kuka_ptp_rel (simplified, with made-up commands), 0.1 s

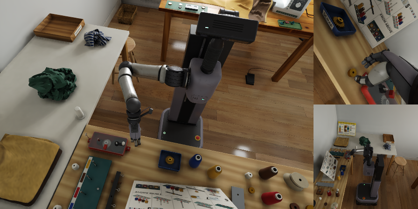R joints 120 105 68 130 -100 -65 15, 397 -303 826, 0 0 -100, 98 21 0, 32, tips 13 17 104, 20 62 105, 6 62 105, -8 34 55. Torso joints 610. Base. Camera 761 -202 1728, -55 -3 -83, -14 99 6

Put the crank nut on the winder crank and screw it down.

PTP_REL {A1 -0.81, A2 0.23, A3 -1.27, A4 0.16, A5 -1.56, A6 1.71, A7 0.25}
GRIP(32.5)
